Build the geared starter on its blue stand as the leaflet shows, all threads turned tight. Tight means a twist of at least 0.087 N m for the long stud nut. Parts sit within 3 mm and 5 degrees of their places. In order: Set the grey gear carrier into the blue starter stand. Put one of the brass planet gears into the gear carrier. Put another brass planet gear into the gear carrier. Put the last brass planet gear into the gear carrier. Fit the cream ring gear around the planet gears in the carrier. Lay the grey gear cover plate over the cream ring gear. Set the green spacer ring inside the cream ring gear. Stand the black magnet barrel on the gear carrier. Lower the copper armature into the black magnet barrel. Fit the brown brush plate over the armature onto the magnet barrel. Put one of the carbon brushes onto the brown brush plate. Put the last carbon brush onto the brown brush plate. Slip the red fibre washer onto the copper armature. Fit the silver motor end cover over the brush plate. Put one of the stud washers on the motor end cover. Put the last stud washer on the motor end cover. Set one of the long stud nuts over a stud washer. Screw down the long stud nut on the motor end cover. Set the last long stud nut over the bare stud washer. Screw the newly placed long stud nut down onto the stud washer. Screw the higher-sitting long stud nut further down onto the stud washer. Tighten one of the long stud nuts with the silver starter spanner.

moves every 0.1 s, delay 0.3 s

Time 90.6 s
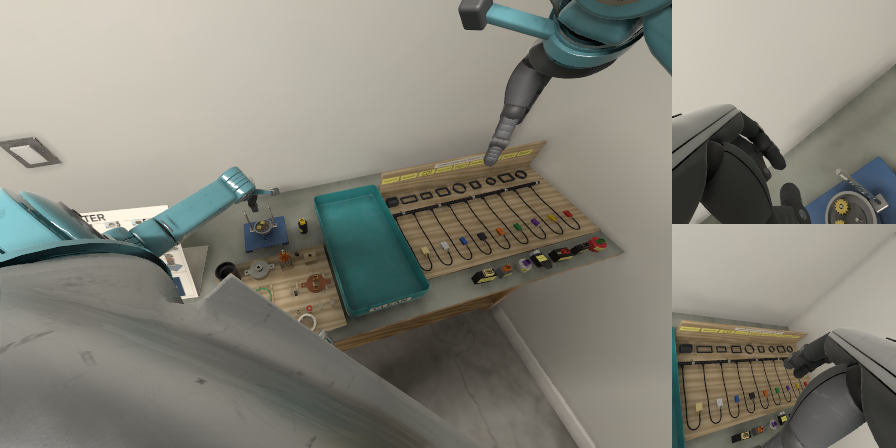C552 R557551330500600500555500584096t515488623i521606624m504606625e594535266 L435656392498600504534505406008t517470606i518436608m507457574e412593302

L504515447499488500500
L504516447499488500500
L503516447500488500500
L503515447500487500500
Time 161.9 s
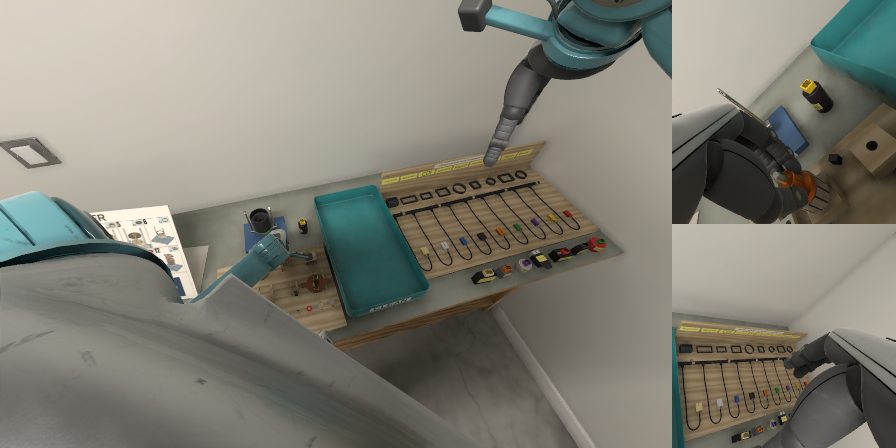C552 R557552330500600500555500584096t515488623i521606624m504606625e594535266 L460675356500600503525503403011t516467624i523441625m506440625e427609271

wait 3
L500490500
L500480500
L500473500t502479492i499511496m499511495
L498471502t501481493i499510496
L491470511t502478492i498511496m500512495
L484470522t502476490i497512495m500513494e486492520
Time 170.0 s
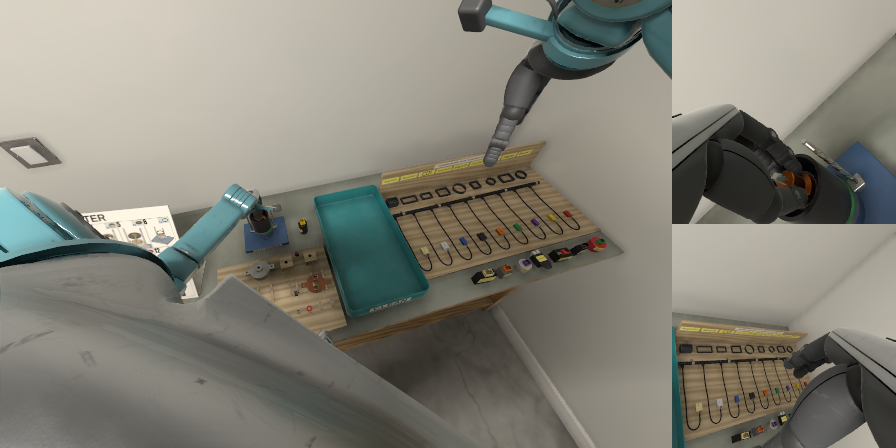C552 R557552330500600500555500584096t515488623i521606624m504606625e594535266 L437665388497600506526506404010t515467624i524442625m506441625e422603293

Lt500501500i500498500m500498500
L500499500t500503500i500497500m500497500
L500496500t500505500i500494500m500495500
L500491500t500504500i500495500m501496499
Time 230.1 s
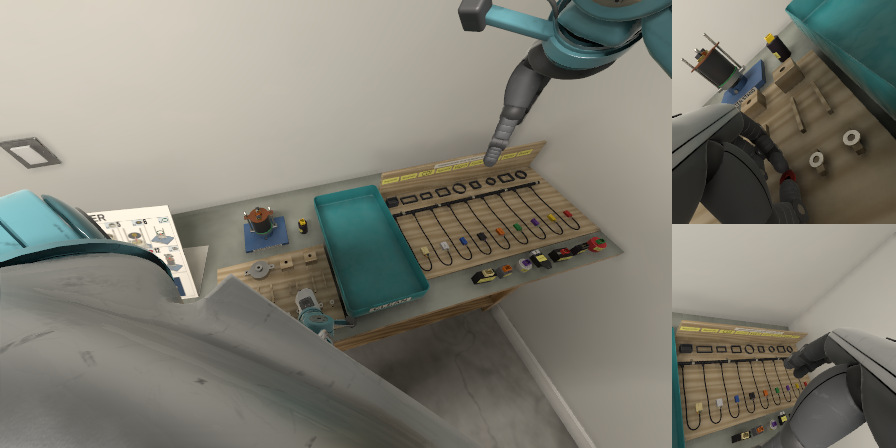C552 R557552330500600500555500584096t515488623i521606624m504606625e594535266 L481692319496600509544510411003t518467606i519441608m506456566e433611271

L474477541500487500500
L473476542501486501500
L473476542501487501500
L473476542500487501500e495494523
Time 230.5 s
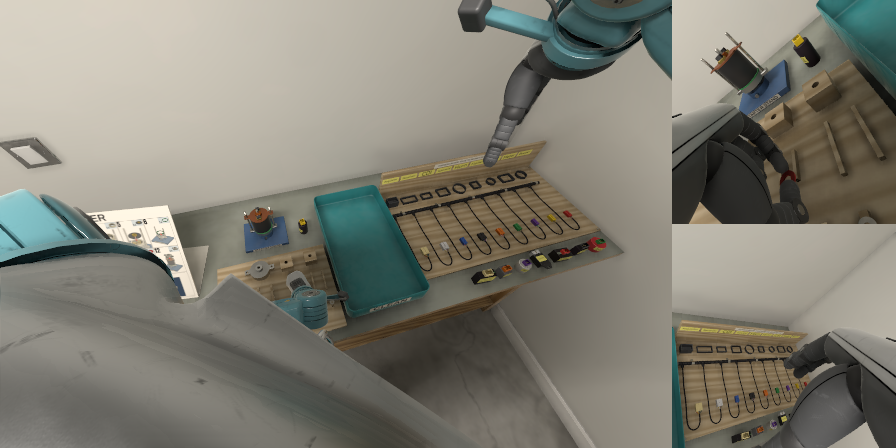C552 R557552330500600500555500584096t515488623i521606624m504606625e594535266 L474684331495600508556509417004t518467606i519441608m506455564e430610275

L473475542500487500500
L473476542500487500500
L473476542500486501500
L473476542500486501500
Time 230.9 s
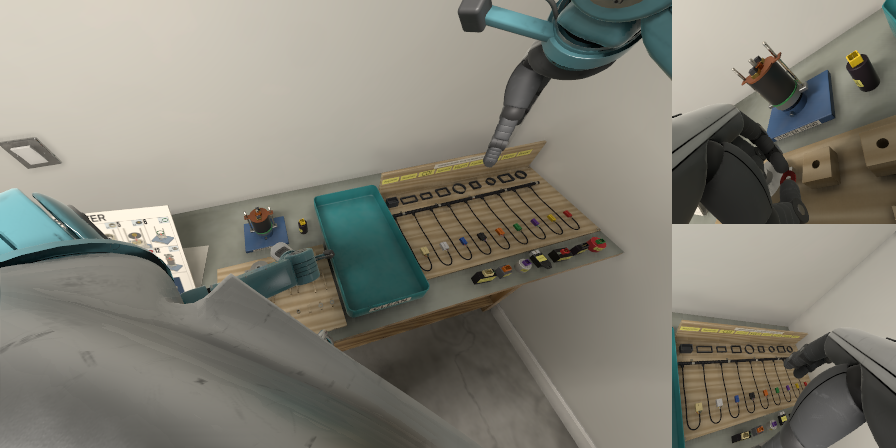C552 R557552330500600500555500584096t515488623i521606624m504606625e594535266 L462674349493599507570510430004t518467606i519441608m506455564e427608283

L473476542500487501500
L473476542501487501500e505489531
L473476542501487501500
L473480542500487501500
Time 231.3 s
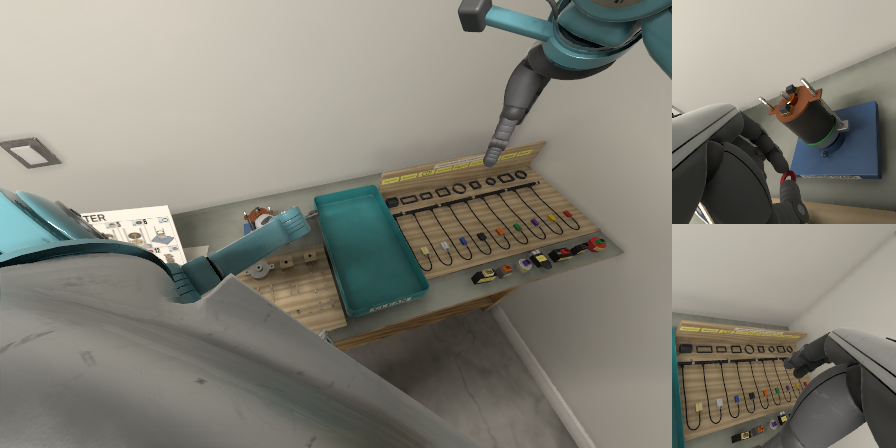C552 R557552330500600500555500584096t515488623i521606624m504606625e594535266 L451664366491599506583510445004t518467606i519441608m506455564e428605293

L475486539500487500500
L484501525
L494515510500497500500
L499515501
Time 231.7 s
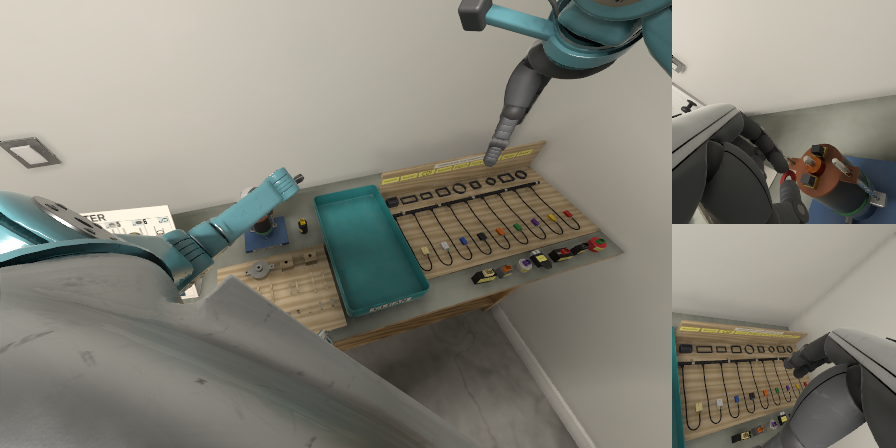C552 R557552330500600500555500584096t515488623i521606624m504606625e594535266 L439655384489599504592511462004t518467606i519441608m506455564e432600306

hold
hold
hold
L500501500
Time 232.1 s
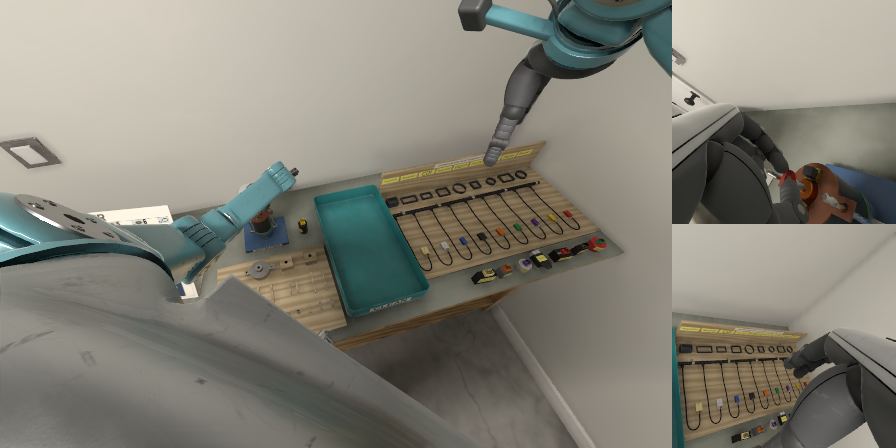C552 R557552330500600500555500584096t515488623i521606624m504606625e594535266 L436659388490599503594511467004t518467606i519441608m506455564e436598312

L499503500501500501500
L499505500
L499505500500500501500
L500505500
L500506500
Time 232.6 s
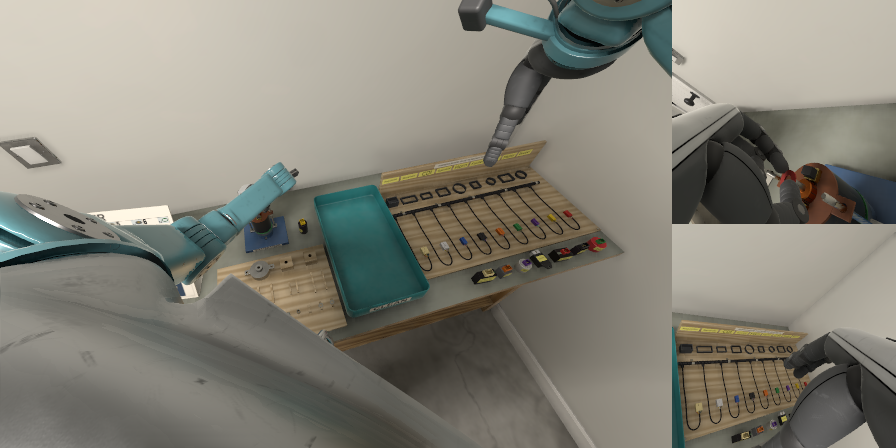C552 R557552330500600500555500584096t515488623i521606624m504606625e594535266 L436660388489599504593512466004t518467606i519441608m506455564e437598312

L500506500
L500505499
L500505500
L500506500
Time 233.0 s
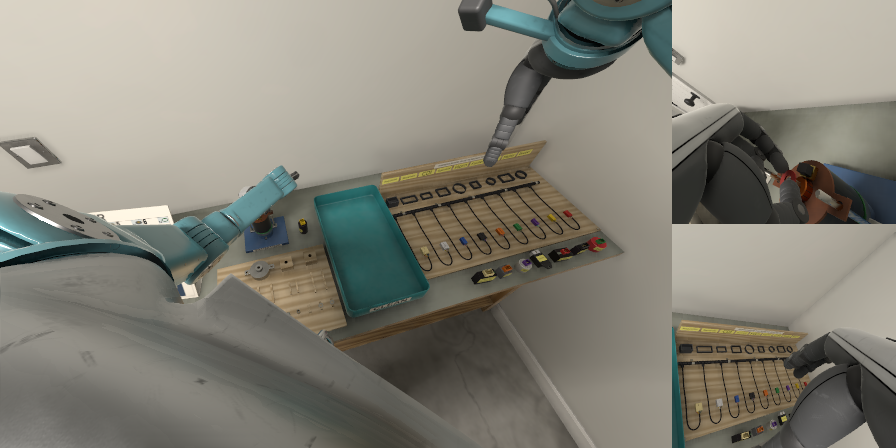C552 R557552330500600500555500584096t515488623i521606624m504606625e594535266 L436662388488599504593512466004t518467606i519441608m506455564e438598312

L500504500
hold
L500500500
hold
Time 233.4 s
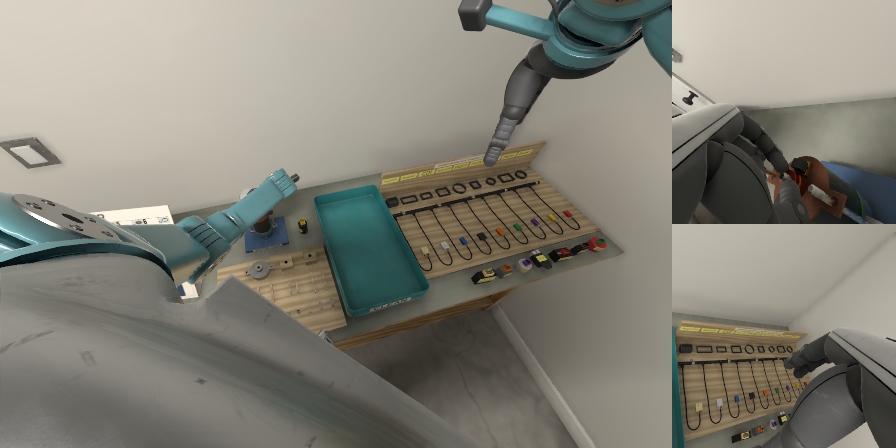C552 R557552330500600500555500584096t515488623i521606624m504606625e594535266 L436664388488599504593512466004t518467606i519441608m506455564e439598312

hold
Lt499499500i500503499
Lt499500500i500501500
Lt500501500i500499500
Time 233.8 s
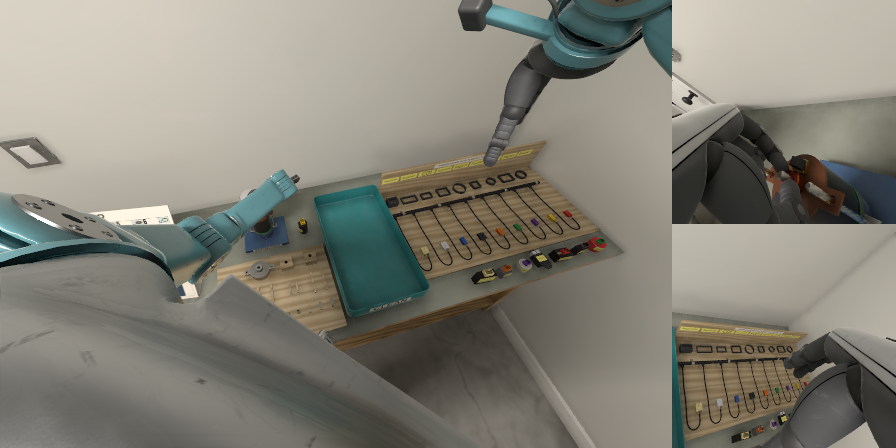C552 R557552330500600500555500584096t515488623i521606624m504606625e594535266 L436665388488599504593512466004t518467606i519441608m506455564e439598312

L500499500t500502500i500498500
Lt501503501i500497500
L500498500t500504500i499494499m500501503
L500494500t500502499m500500506
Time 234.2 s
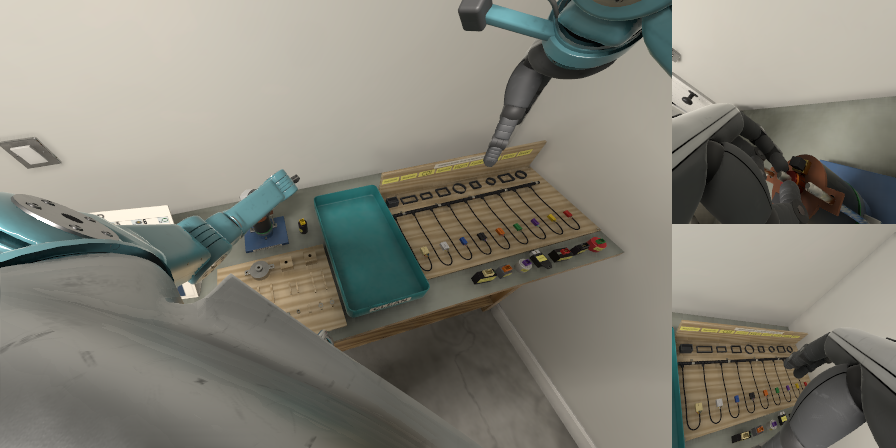C552 R557552330500600500555500584096t515488623i521606624m504606625e594535266 L436664388488599504593512466004t518468607i518441609m506455564e439598312

L500489500m500500506
L500483500i500499500m500500506
L500481500m500501505
L500487500
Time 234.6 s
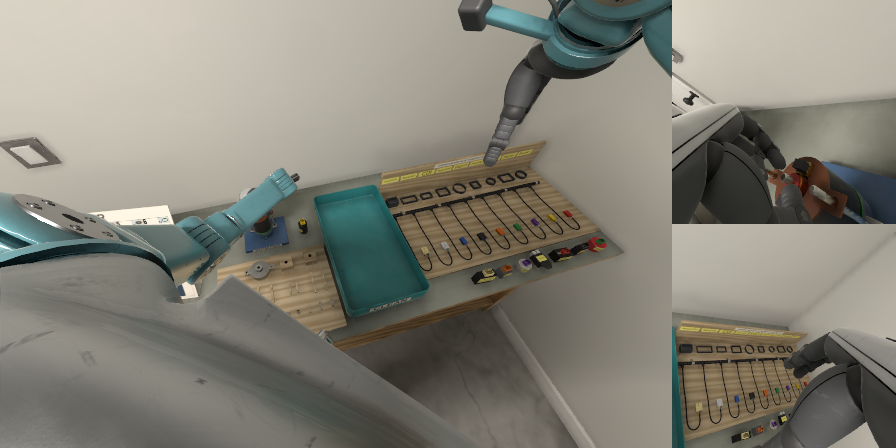C552 R557552330500600500555500584096t515488623i521606624m504606625e594535266 L436663388488599504593512466011t518471606i518435608m506456568e438598312

Lm500500502
hold
L500500500
hold
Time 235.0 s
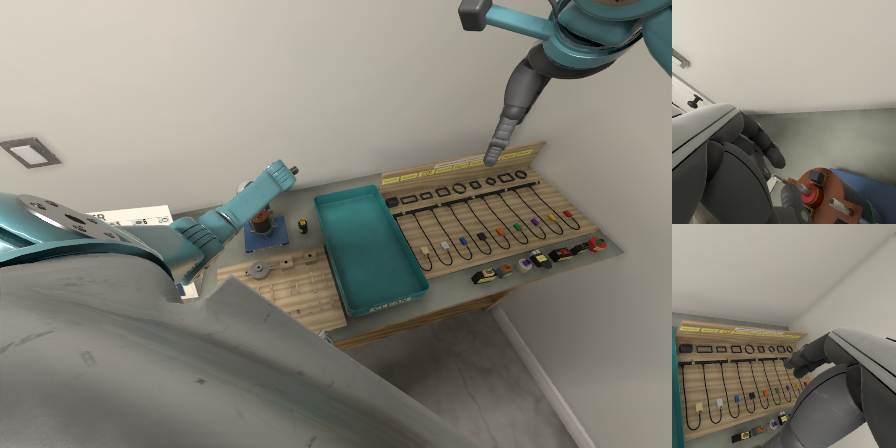C552 R557552330500600500555500584096t515488623i521606624m504606625e594535266 L436657388488599504593512466010t518471606i518434608m506457574e436598312

Lt500501502i499499502m500500501
Lt500506509i499491511m499499512
Lt501521517i499477517m498486535
Lt500530516i503467514m498463547
Lt500531509i506471505m499442538
Lt498522502m501450518
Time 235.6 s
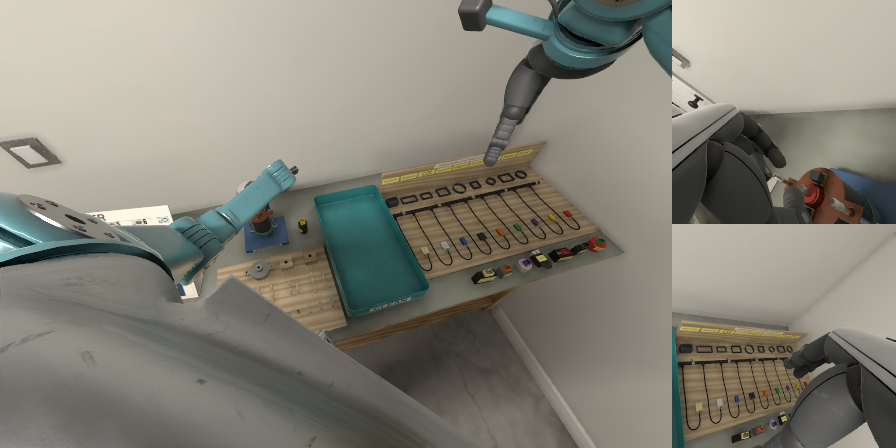C552 R557552330500600500555500584096t515488623i521606624m504606625e594535266 L436657388488599504593512466016t518474611i517429615m506457581e436598312

Lt497511499i505493499m502472503
Lt497506499m502488499
hold
hold
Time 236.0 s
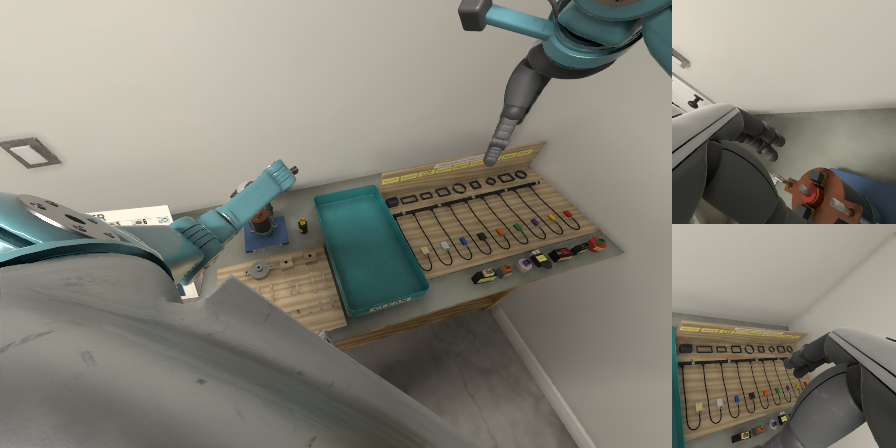C552 R557552330500600500555500584096t515488623i521606624m504606625e594535266 L436657388488599504593512466094t517508624i522396624m505401626e436598312

Lt500501500
L500496498t500490501i500505501m500506500
L500488495500500499500t500484501i500511501m500512500
L501488488500501498500t500487501i500512501m500512500
L501498480499502498500t500491501i500512500m500512500e483504485
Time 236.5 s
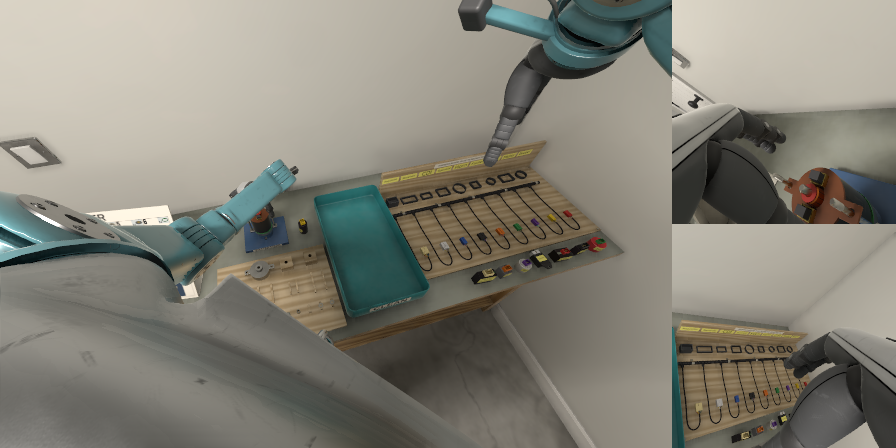C552 R557552330500600500555500584096t515488623i521606624m504606625e594535266 L436657388488599504593512466096t515512623i524394624m506394625e436598312

L502507474499502498500t500495500i500511500m500512500
L502510473499502498500t500496499i500511500m500512500
L502510472499502498500t500500498i500511500m500512500
L502510472499502498500t500495499i500511500m500512500
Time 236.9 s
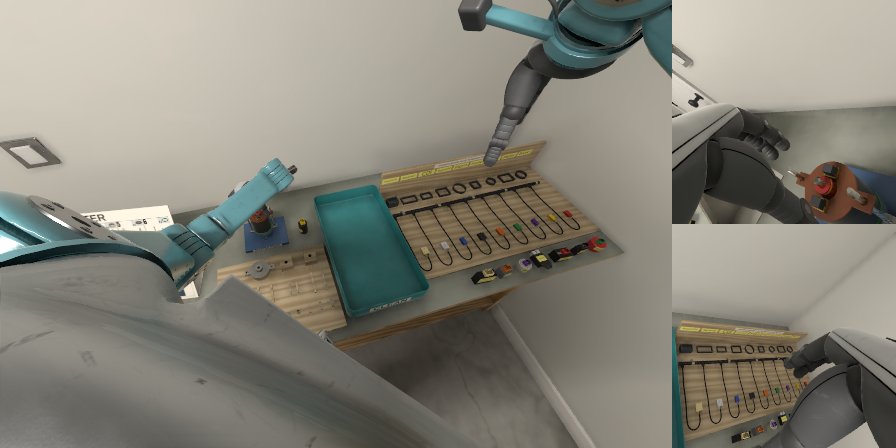C552 R557552330500600500555500584096t515488623i521606624m504606625e594535266 L436653383490599504593510465076t515498626i524407626m506407625e431599308

L502511473499502497500t500490500i500512500m500512500
L502511473499502497500t500490500i500506500m500505500
L502511473499502498500t500489500i500505500m500505500
L502510473499502498500t500489500
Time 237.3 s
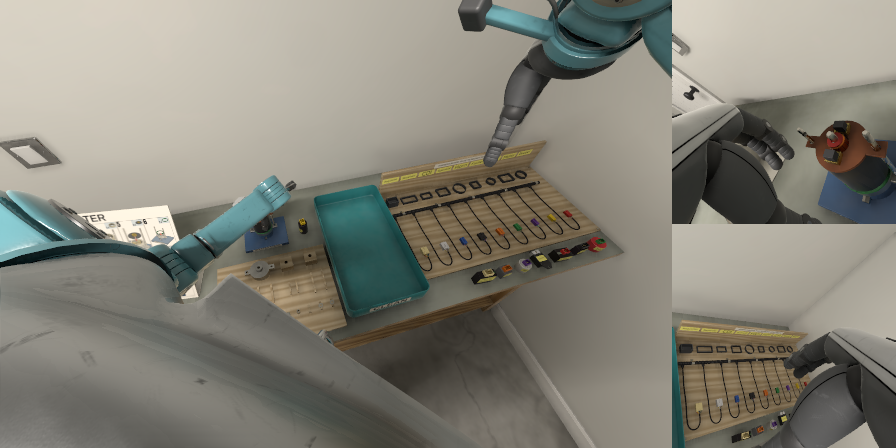C552 R557552330500600500555500584096t515488623i521606624m504606625e594535266 L437658372493600503592507462057t515494625i524421626m506422625e425602299

L502511473499502497500t500498499i500504499m500503499e488500481
L502512474498502497500t500499500i500501500m500501500
L501516478499502498500t500499500i500501500
L501522484499502499500t500494500i500502500m500501500
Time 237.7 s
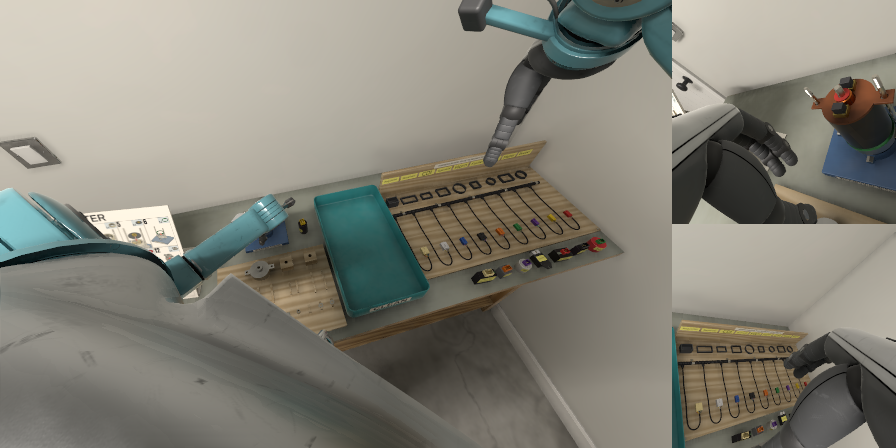C552 R557552330500600500555500584096t515488623i521606624m504606625e594535266 L438662360497600502591504459036t515481625i524429626m506429625e421604290

L501524491t500498500i500499500m500499500
L501523496t500498500i500499500
L500517499m500499500
hold
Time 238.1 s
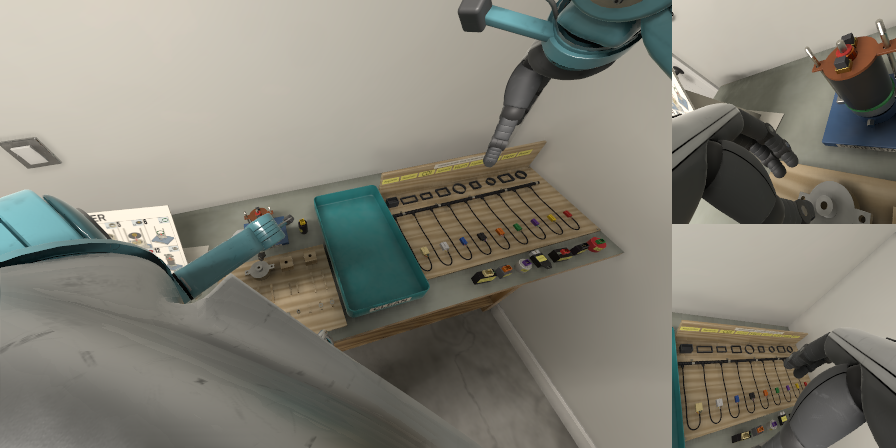C552 R557552330500600500555500584096t515488623i521606624m504606625e594535266 L439669351500600501590500457032t515478625i524431625m506431625e418604283

L500502500
hold
hold
L500508500
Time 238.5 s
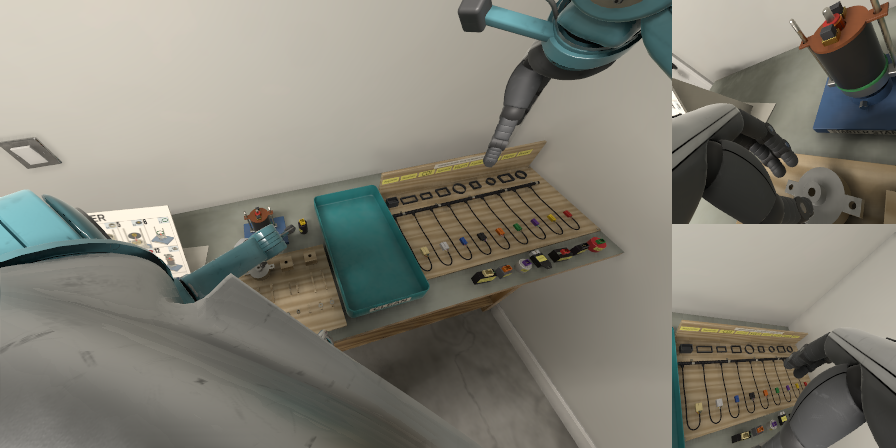C552 R557552330500600500555500584096t515488623i521606624m504606625e594535266 L439676350500600500590500456031t515477624i524430625m506430625e421605282

L500516500
L500519500
L500518500
L500514500
L500509500
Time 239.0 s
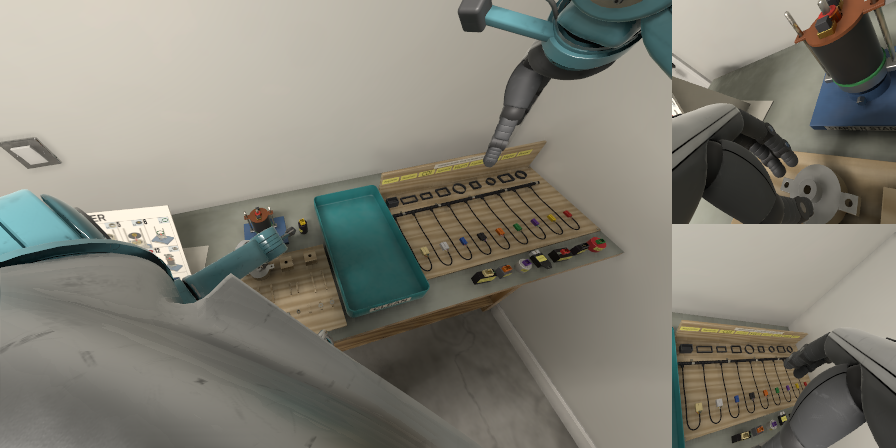C552 R557552330500600500555500584096t515488623i521606624m504606625e594535266 L439679350500600500590500456031t515476625i524430625m506430625e422606282

L500504500
hold
hold
Lt500497500i500503500m500502500
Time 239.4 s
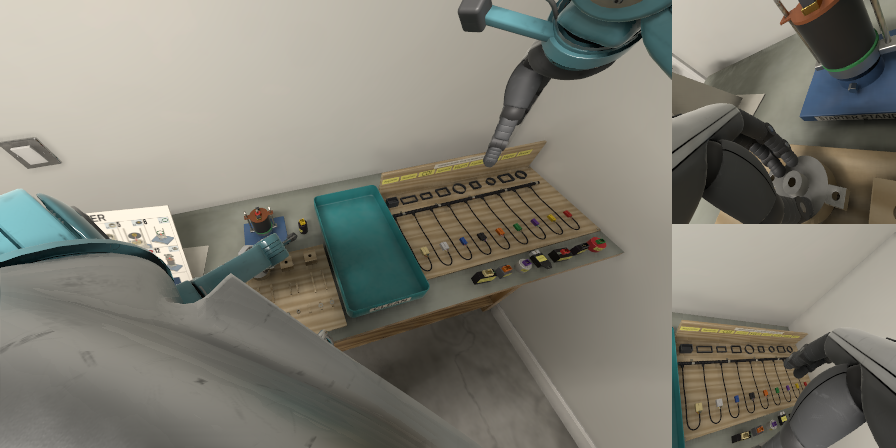C552 R557552330500600500555500584096t515488623i521606624m504606625e594535266 L439685350500600500590500456031t515476625i524430625m506430625e425607283

Lt500495500i500505500m500504500
Lt500495500i500505500m500504500
Lt500495500i500506500m500504500
Lt500495500i500505500m500504500
Lt500495500i500506500m500504500
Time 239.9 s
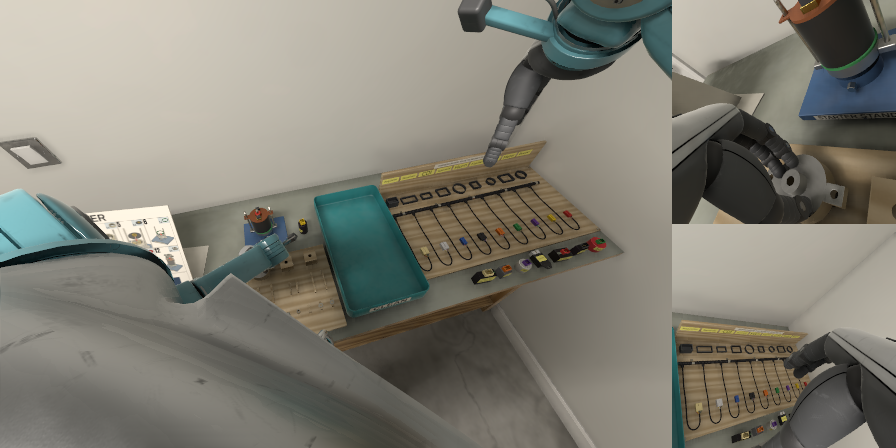C552 R557552330500600500555500584096t515488623i521606624m504606625e594535266 L439685350500600500590500456028t515475625i524432626m506431625e425607283

Lt500495500i500501500m500504501
Lt500495499m500505500
Lt500498499i499503499m500500499
Lt500493498i499507498m500503498
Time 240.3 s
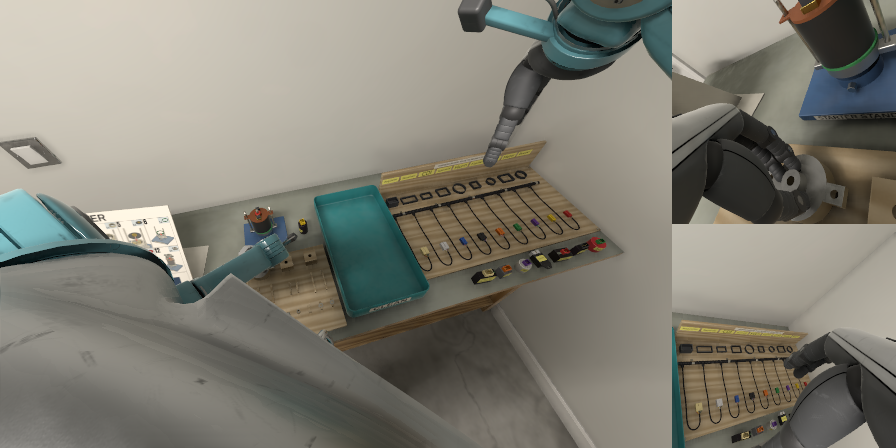C552 R557552330500600500555500584096t515488623i521606624m504606625e594535266 L439685350500600500590500456018t515470625i524437626m506436625e425607283

Lt501487496i498510497m500505497
Lt501484495i498510497m500507497
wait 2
L500496500i499509497
L500490500t501490497i499506498m500505498
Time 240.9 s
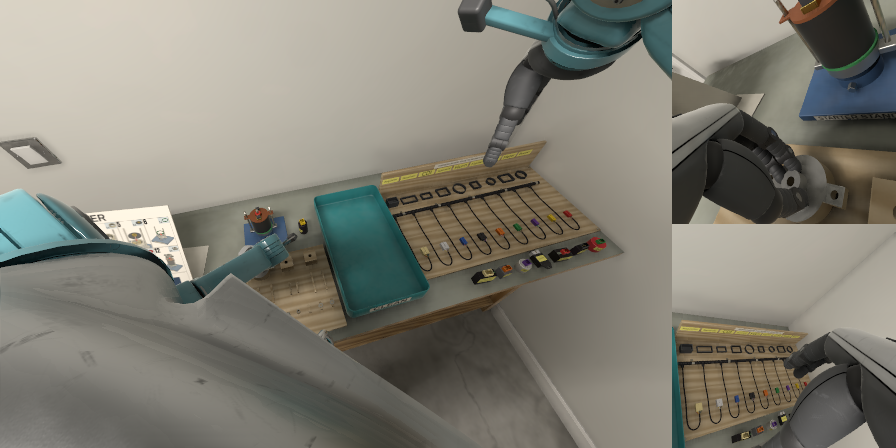C552 R557552330500600500555500584096t515488623i521606624m504606625e594535266 L439685350500600500590500456014t515467624i524439626m506438625e425607283

L499478501501500500500e488495499
L499467501e484493499
L499457506t502488496i499506498e484493503
L500453513t502487496i499507498e488493508
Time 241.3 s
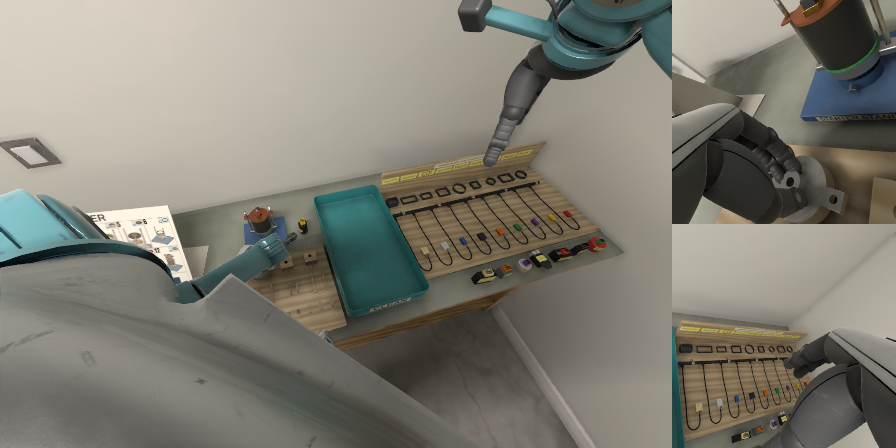C552 R557552330500600500555500584096t515488623i521606624m504606625e594535266 L439684350500600500590500456013t515467624i524440625m506438625e424607283

L499457524t502485496i499508498m499506498e494493518
L498463534t502485495m499507497
L498469541
L498472544500501500500
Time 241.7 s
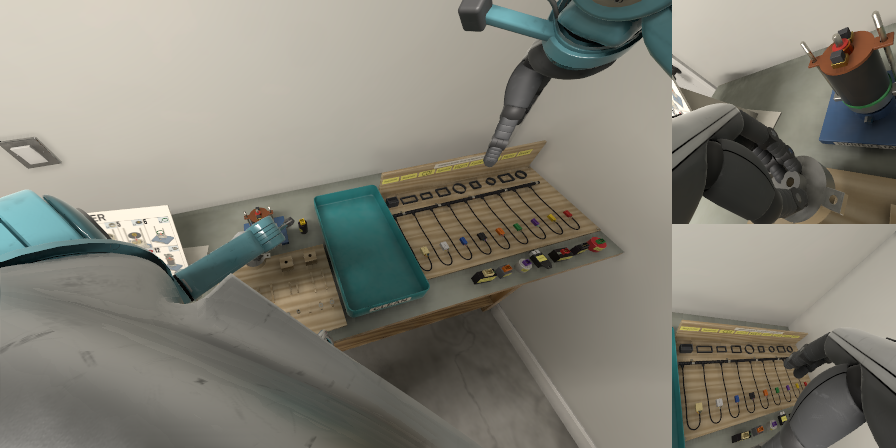C552 R557552330500600500555500584096t515488623i521606624m504606625e594535266 L439667352500600501590500456013t515468624i524440625m507438625e418604284

L497474546
L497475545
L498483543
L498492538
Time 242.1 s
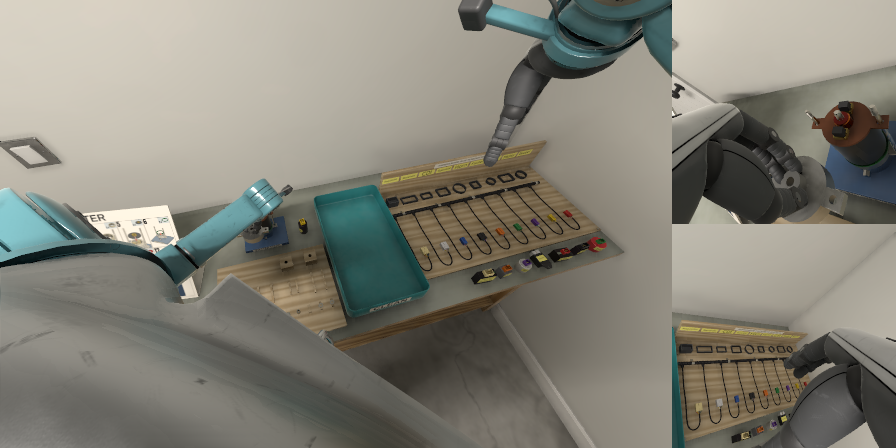C552 R557552330500600500555500584096t515488623i521606624m504606625e594535266 L438653368500600501590500456013t515467624i524440626m506438625e420601296

L499506523500501500500
L500516508
L500514500
L500505499
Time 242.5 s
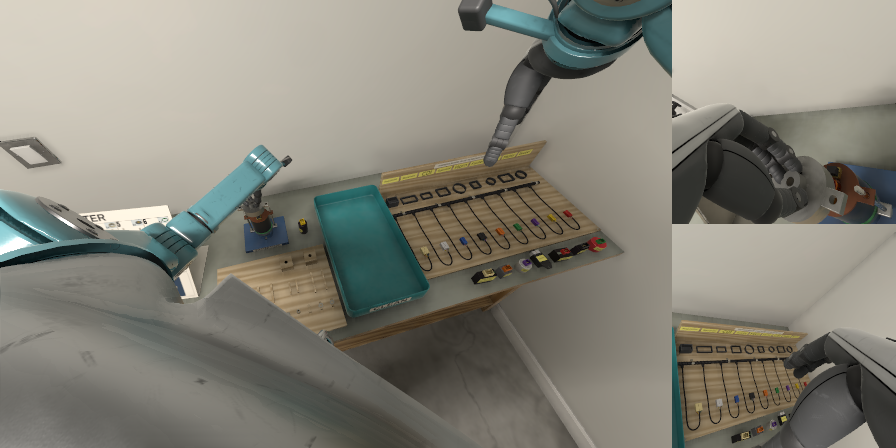C552 R557552330500600500555500584096t515488623i521606624m504606625e594535266 L437646386500600501590500456013t515467624i524440626m506438625e426596309

hold
hold
hold
L500500500501498500500
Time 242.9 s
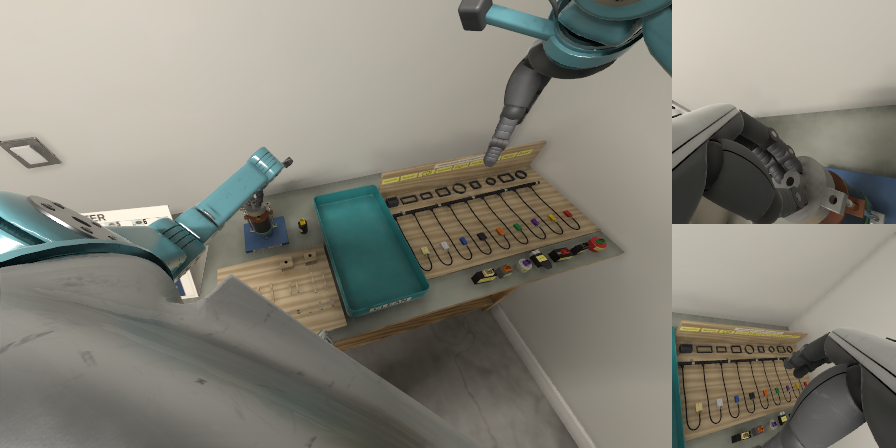C552 R557552330500600500555500584096t515488623i521606624m504606625e594535266 L437651388500600501589500455013t515467624i524440626m506438625e428596310

L500501500502497500500
L500501500502497500500
L500502500502497500500t503485496i498509497
L500502500502497500500
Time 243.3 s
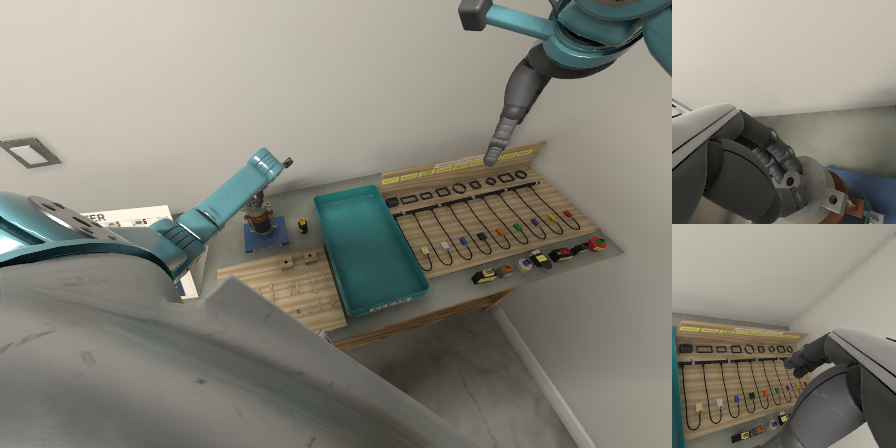C552 R557552330500600500555500584096t515488623i521606624m504606625e594535266 L437651388500600502590500456013t515467624i524440626m506438625e428597310

L500502500502497500500
hold
hold
L500500500
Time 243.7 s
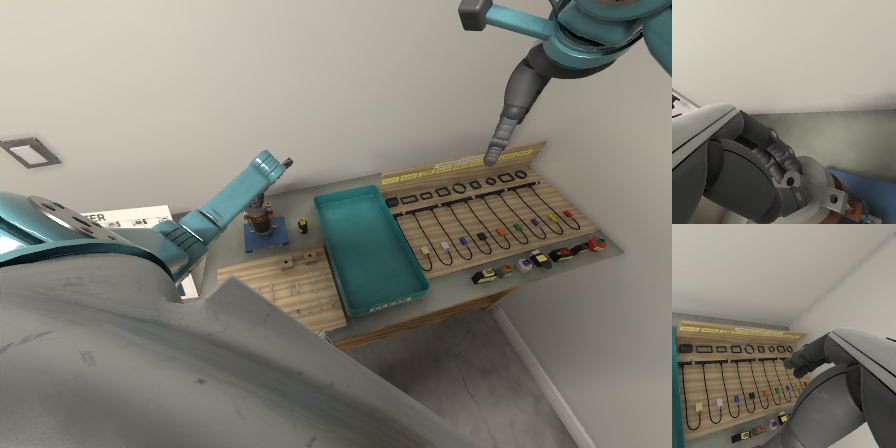C552 R557552330500600500555500584096t515488623i521606624m504606625e594535266 L437652388500600505592502460013t515467624i524440626m506438625e429597309

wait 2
L500500500500500499500
L499501500
L499502499499501499500
L499504499
L500505500
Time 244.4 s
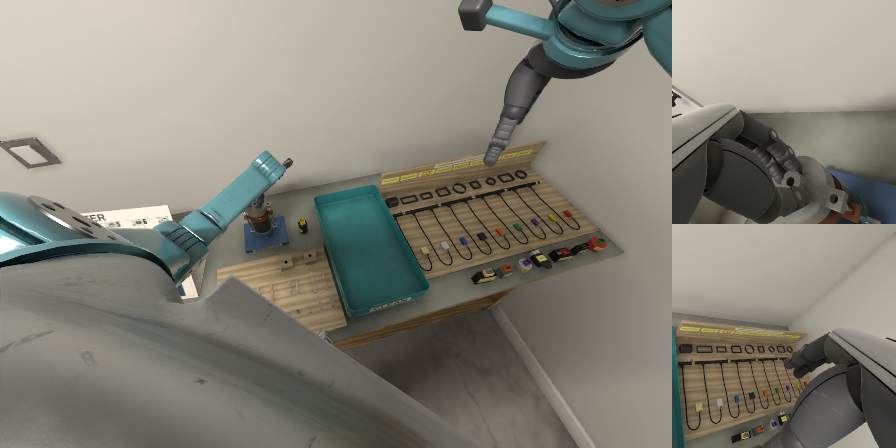C552 R557552330500600500555500584096t515488623i521606624m504606625e594535266 L437652388501600505592501461013t516467624i524440626m506438625e430597309

L500505500
L500505500
L500505500
L500505500e499498501
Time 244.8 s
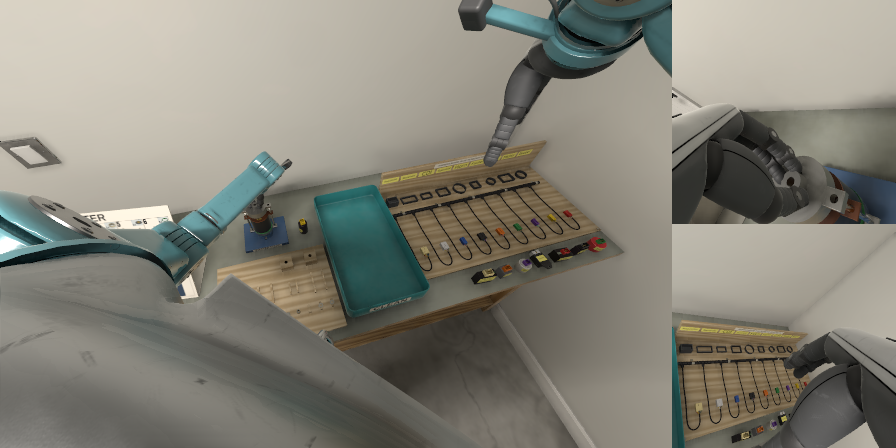C552 R557552330500600500555500584096t515488623i521606624m504606625e594535266 L437653388502600504592500460013t516467625i524440626m506438625e429598309

L500505500
L500505500
L500505500
L500504500t501485495m500506498
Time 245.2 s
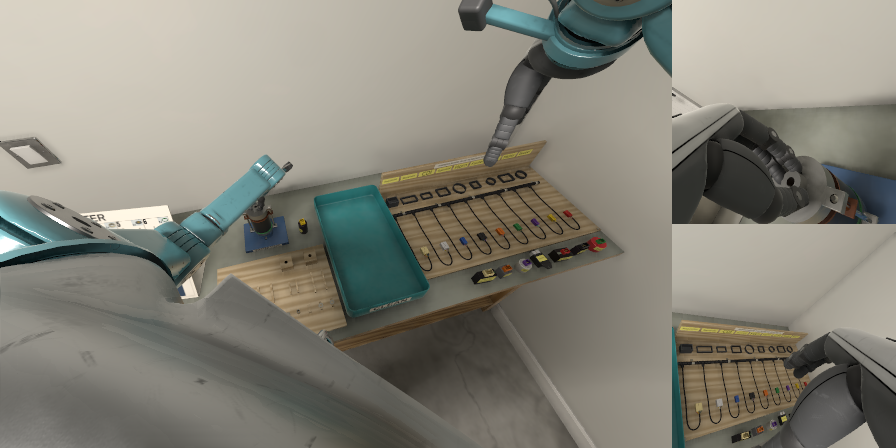C552 R557552330500600500555500584096t515488623i521606624m504606625e594535266 L437656388501600504592500460013t516467625i524440626m506438625e430598309

hold
hold
hold
Lt501489496i499507497m500505498
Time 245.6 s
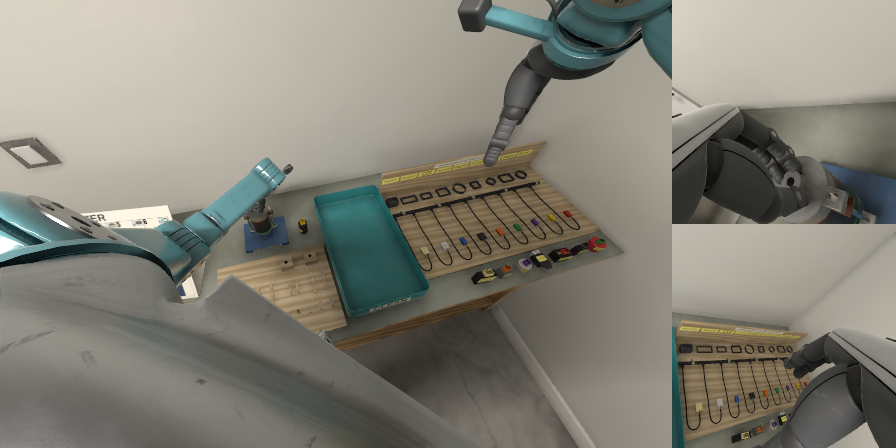C552 R557552330500600500555500584096t515488623i521606624m504606625e594535266 L437658388501600504592500460013t516467625i524440626m506438625e430598310

Lt500496499i500502499m500502499
Lt500501500i500499500m500499500
Lt500501500i500498500m500498500
L500500500t500502500i500498500m500498500
